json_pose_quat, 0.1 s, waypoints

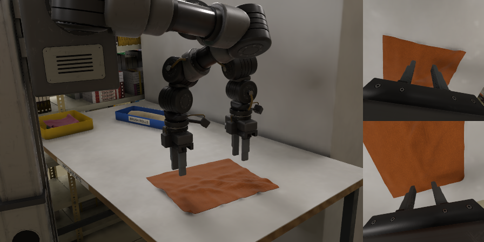R 306 -13 75, 0 0 -100, 13 -99 0, 40. L 523 15 74, -1 0 -100, 13 -99 0, 40. Base. Camera 22 -938 514, 29 91 -29, 95 -32 -4
{"right": {"position": [0.306, -0.013, 0.075], "rotation": [0.001, 0.998, 0.067, -0.001], "gripper": 0.040}, "left": {"position": [0.523, 0.015, 0.074], "rotation": [0.001, -0.998, -0.066, 0.003], "gripper": 0.040}, "base": [0.000, 0.000, 0.000]}

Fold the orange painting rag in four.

{"right": {"position": [0.305, -0.012, 0.055], "rotation": [0.000, 0.998, 0.059, 0.001]}, "left": {"position": [0.522, 0.017, 0.054], "rotation": [0.001, -0.998, -0.066, 0.002]}}
